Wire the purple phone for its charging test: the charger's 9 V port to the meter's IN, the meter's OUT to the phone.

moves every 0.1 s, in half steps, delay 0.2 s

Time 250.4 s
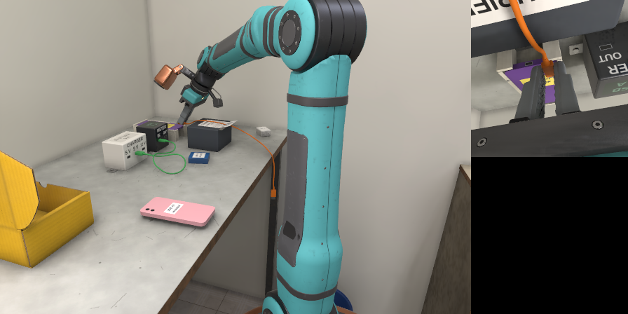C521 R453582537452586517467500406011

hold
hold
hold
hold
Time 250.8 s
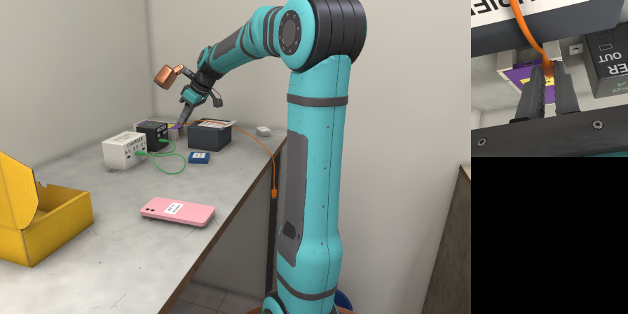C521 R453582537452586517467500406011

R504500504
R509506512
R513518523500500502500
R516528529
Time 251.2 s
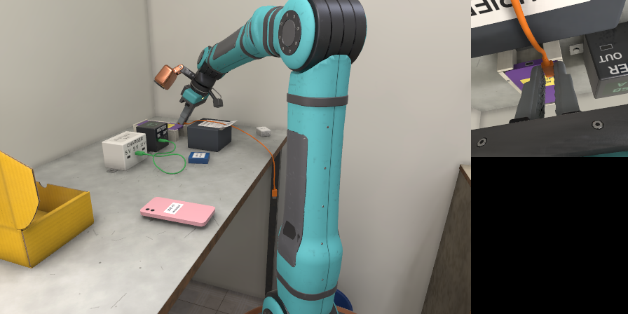C521 R454582537452586517467500406011

R513534525
R509532516
R502522506
R500514502
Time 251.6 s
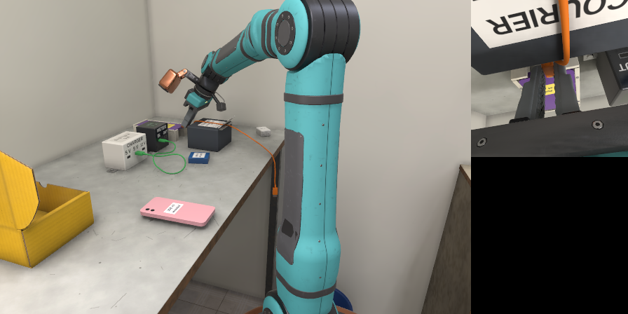C521 R456587541451586516467499406011

hold
hold
hold
hold
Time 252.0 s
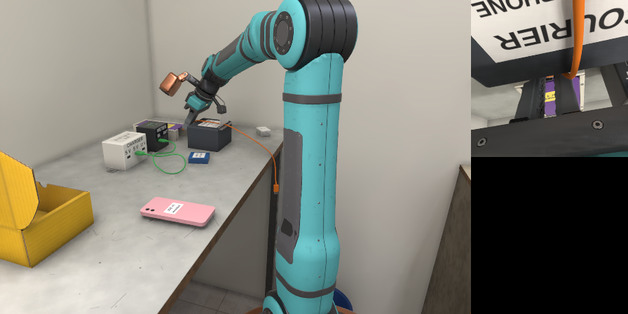C521 R456588542452586516467499406011

hold
R498498500
R498494502
R500484506
R503478510502500502500
R505476516
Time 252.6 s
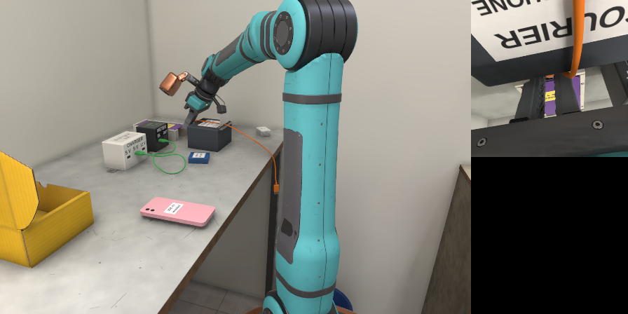C521 R456588542452586516467499406011

R507480522
R509484526
R510490528
R507494522
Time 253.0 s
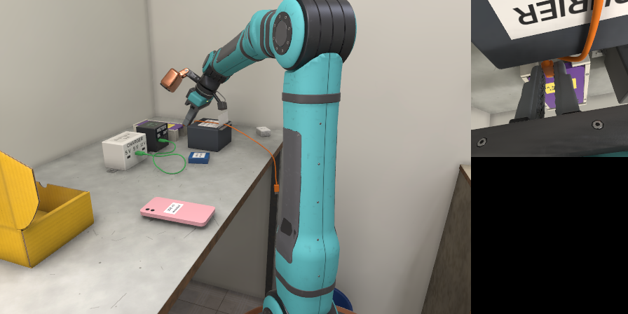C521 R456584545451586517467500406011

R507496516
hold
hold
hold
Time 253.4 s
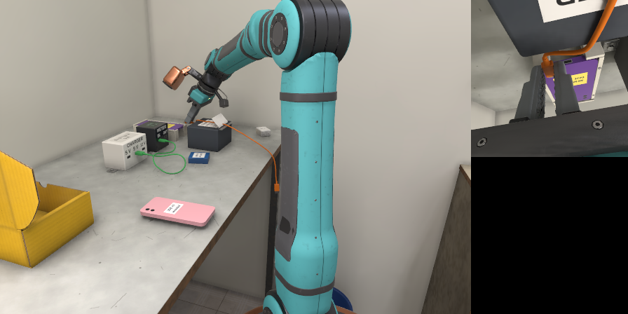C521 R457584549451586517467500406011

hold
R502502496
R502506494
R501514490
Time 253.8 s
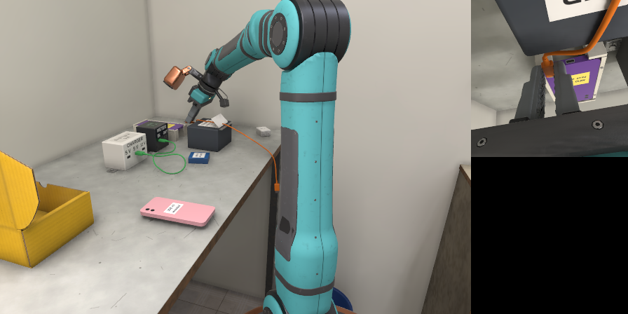C521 R458584549451586517467500406011

R501518488
R499518482
R495516480
R493512476
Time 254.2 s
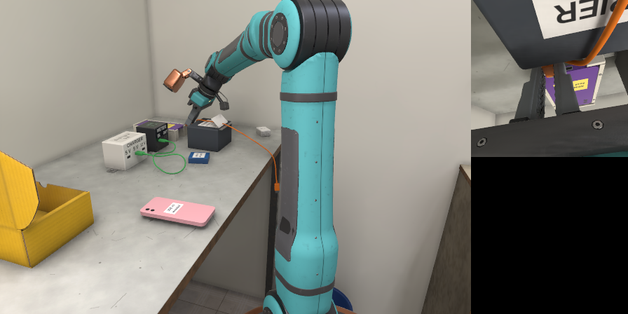C521 R458587547451586517467500406011

R489510479
R491506480
hold
R499498490
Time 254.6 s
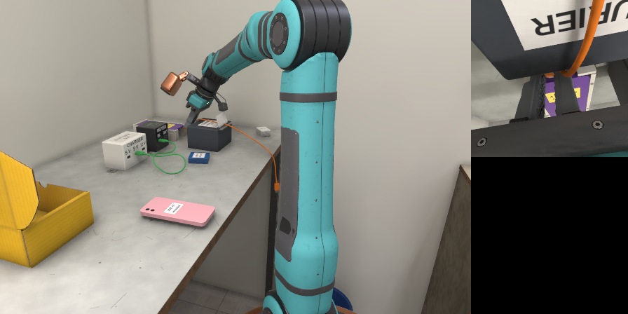C521 R456589545453587515469499405011

hold
R500498498
hold
hold
R498498498
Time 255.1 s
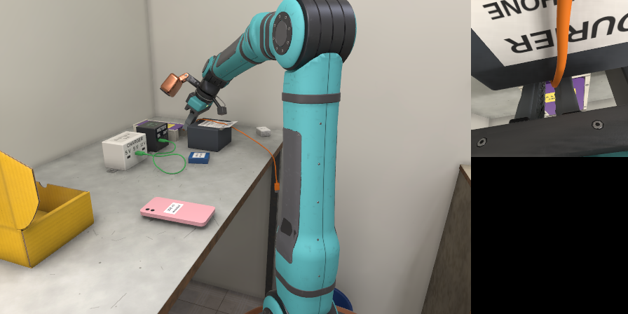C521 R456589543451586517467500406011

R496498498
R494498500
R492498502
R490498503
R488498503
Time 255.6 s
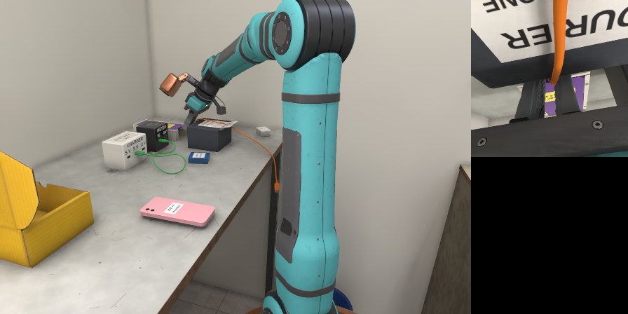C521 R455589543451586517467500406011

R486498503
R484498505
R484498505
R486498505
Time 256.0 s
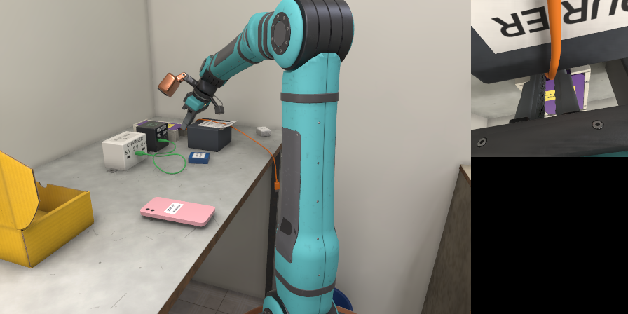C521 R454589544452586517467500406011

hold
hold
R498498500
R506498498
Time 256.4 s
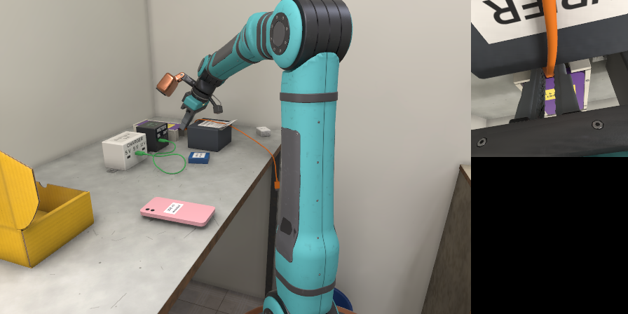C521 R453589544453587516467500406011

hold
hold
hold
R504498498500500500510
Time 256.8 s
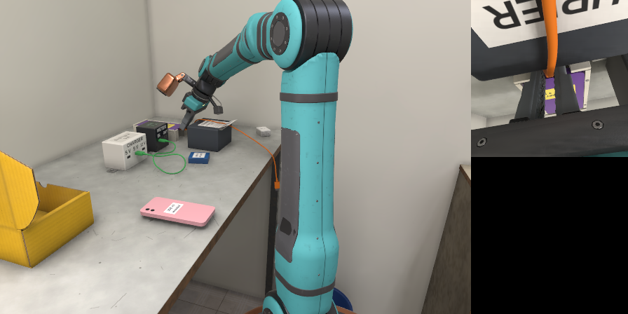C521 R453589544451586517467500406011

R504498498500500500506
hold
hold
R502492498
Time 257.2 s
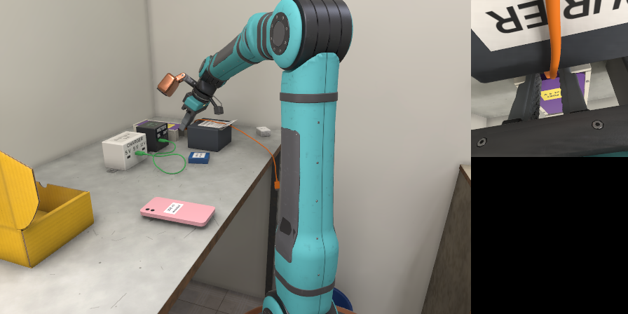C521 R453589544451586517467500406017

R502488498
R502474496500498500515
R504456494500494500500
R505442486500486500500
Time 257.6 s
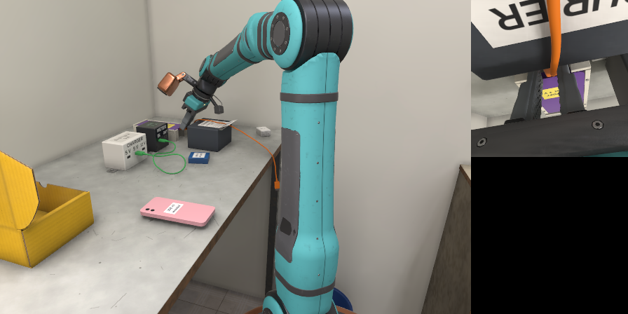C521 R453588544451586517467500406023

R507438476500474500500
R511442462500464500500
R515448448500456500500
R518456435500452500500
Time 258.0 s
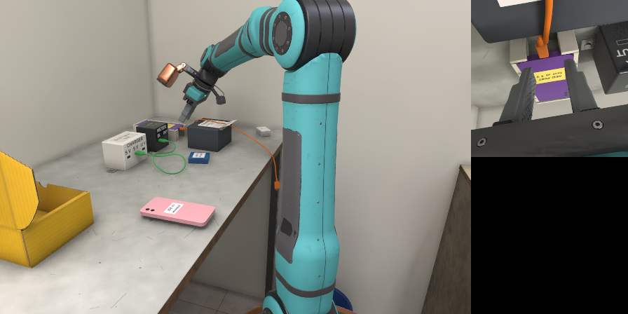C521 R454578541450586511479500402032

R520460426500450500500
R523464417500450500500
R527468412500450500500
R530472407500450500500
